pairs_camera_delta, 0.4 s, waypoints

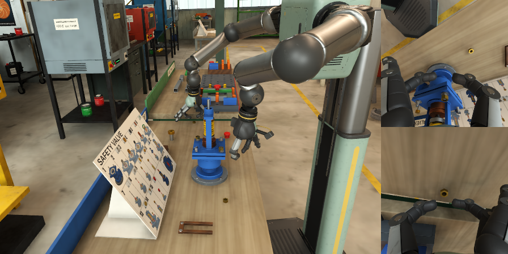R 19 -51 1657, 1 85 53, -98 12 -16, 27, tips 0 -23 129, 23 102 129, 0 21 131, -23 101 131. L 176 100 1030, -7 87 49, -62 34 -71, 27, tips 0 23 129, 23 -96 135, 0 -22 130, -23 -103 129. Base. Camera 1434, -4 -91 -40

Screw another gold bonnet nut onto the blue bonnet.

R: position x=-1 y=+0 z=-1 grip=+1 thumb thumb_x=+0 thumb_y=-1 thumb_z=+0 index index_x=+0 index_y=-1 index_z=+1 middle middle_x=+0 middle_y=+0 middle_z=+0 ring ring_x=+0 ring_y=+2 ring_z=-2 | L: position x=-29 y=+103 z=-26 rotation rx=-0.3 ry=-5.3 rz=-2.6 thumb thumb_x=+0 thumb_y=+0 thumb_z=+0 index index_x=+0 index_y=-5 index_z=-4 middle middle_x=+0 middle_y=-1 middle_z=+0 ring ring_x=+0 ring_y=+1 ring_z=+0 | base forward=+0 left=+0 turn_left=+0.0
